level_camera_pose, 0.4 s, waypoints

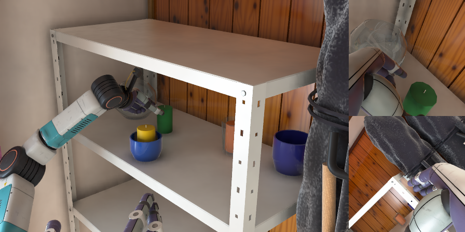R -83 280 411, -14 -5 99, 97 -22 12, 93, tips 15 -10 122, 21 103 119, 4 105 123, -13 105 119, -28 101 98. L -57 433 1226, 77 57 28, 34 0 -94, 41, tips 15 -6 122, 15 -89 122, 6 -36 86, -9 -32 78, -18 -32 70. Camera 516, 0 35 94, 100 0 0
R479570353486495599597478512093t500500500i500500500m500500500r500500500l500500500 L486608556577557528534500406041t500500500i500500500m500500500r500500500l500500500

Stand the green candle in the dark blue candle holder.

L492610559578556528534500406041i500499500m501500499r500501499l500501500
